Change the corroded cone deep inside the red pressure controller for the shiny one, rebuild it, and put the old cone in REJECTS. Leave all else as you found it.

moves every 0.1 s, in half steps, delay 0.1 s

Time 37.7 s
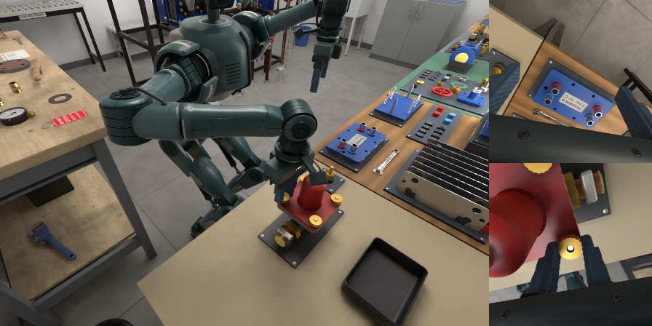C542 R523616345500600500431500428026e448561345 L559587437499600500543501590110e574542511

R500500500498374499500
R500500500498372499500e500502500
R500500500498376499500
R500500500498376499500
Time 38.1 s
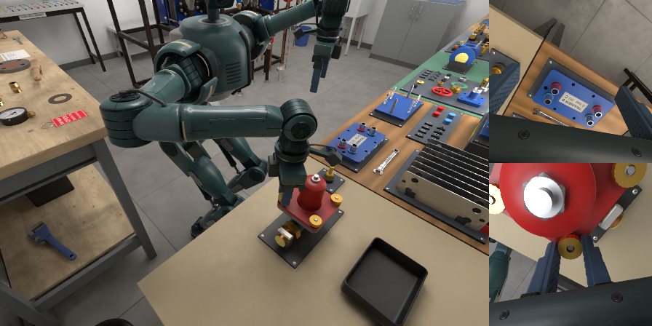C542 R523616345500600500514500401026e448562345 L559587437499600500543501590110e574542511

R500500500498376499500e500500500
R500500500498374499500
R500500500499374497500
R500500500499374497500e500502500
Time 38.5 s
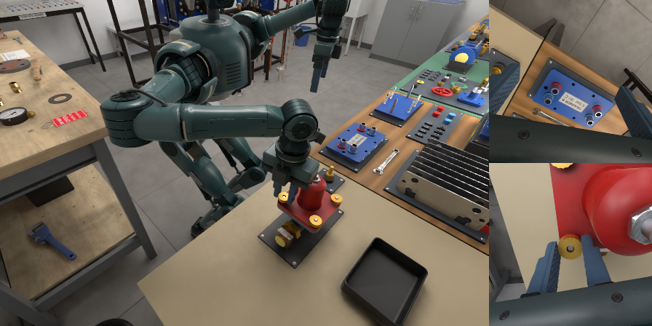C542 R523616345499600500586501449026e449562345 L559587437499600499543501590110e574542511

R500500500499376497500
R500500500499374497500
R500500500499374497500e496500500
R500498500499376497500
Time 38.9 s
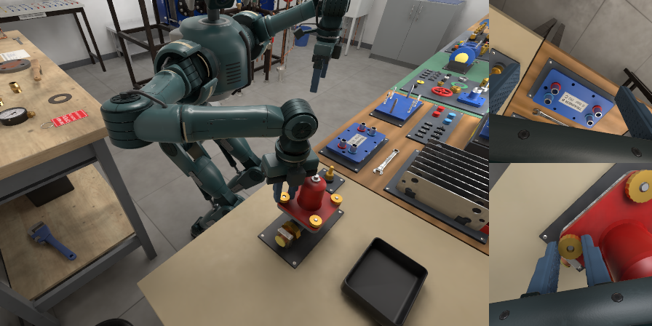C542 R523616345499600500593501536026e449563345 L559587437499600500543501590110e574542511

R500496500499376497500
R500492500500374500500
R500492500500406500500
R500492500500452500500
